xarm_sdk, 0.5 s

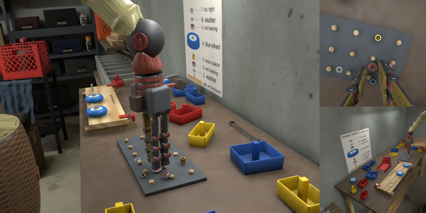R 488 -357 51, 0 0 -100, 21 -98 0, 25. Base. Camera 274 -959 387, 35 88 -31, 92 -39 -7
arm.set_servo_cartesian([488.5, -356.7, 50.6, -179.9, 0.0, 11.9])
arm.set_gripper_position(163)
base.move(0.0, 0.0, 0.0)

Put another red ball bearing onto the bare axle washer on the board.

arm.set_servo_cartesian([488.1, -355.4, 31.3, -179.8, 0.0, 11.9])
